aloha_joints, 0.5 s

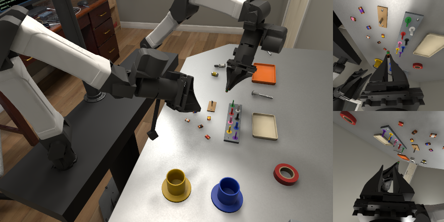R joints 37 -7 141 -18 85 -21, 388 -57 953, 66 61 -43, -74 60 -29, 28. L joints 17 47 52 81 58 -56, 463 117 926, -15 -51 -85, 93 22 -30, 7. Camera 517 -544 1389, -31 68 -66, 93 36 -6
[0.290, 0.817, 0.905, 1.421, 1.008, -0.971, 0.10, 0.639, -0.127, 2.461, -0.314, 1.478, -0.371, 0.37]

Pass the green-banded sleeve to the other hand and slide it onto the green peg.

[0.286, 0.776, 1.063, 1.317, 1.205, -1.193, 0.03, 0.639, -0.127, 2.461, -0.314, 1.478, -0.371, 0.37]
